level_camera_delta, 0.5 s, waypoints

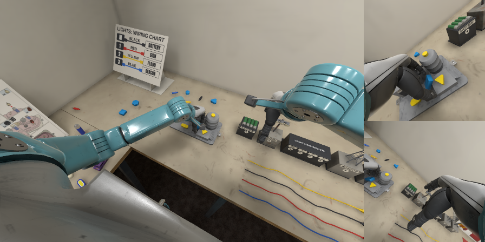R 241 347 269, 0 100 0, 48 0 88, 96, tips 15 -12 123, 21 106 124, 4 106 125. L 79 561 423, 13 99 -3, -48 3 -88, 37, tips 15 -10 125, 15 -80 126, 6 -44 75. Base. Head 29 52. Camera 610, 0 78 62, 100 0 0

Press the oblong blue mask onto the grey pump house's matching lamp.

L503503502498501492491t500494500i500506500m500500500 B500500500
